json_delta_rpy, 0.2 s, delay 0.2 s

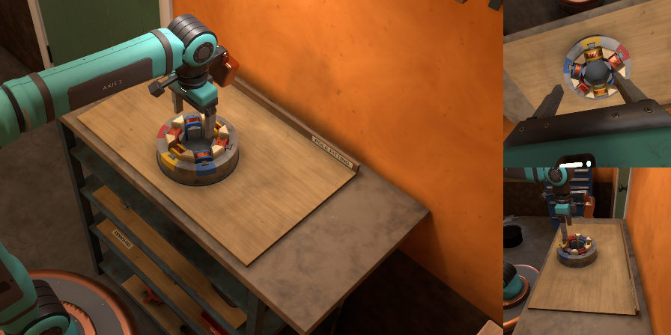R 529 85 172, 1 1 -100, -29 96 1, 94. Camera 119 -855 1197, 34 56 -76, 88 -47 5

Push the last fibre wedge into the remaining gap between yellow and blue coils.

{"arm": {"position": {"x": 3.7, "y": 4.2, "z": 0.0}, "grip": 1.00}}
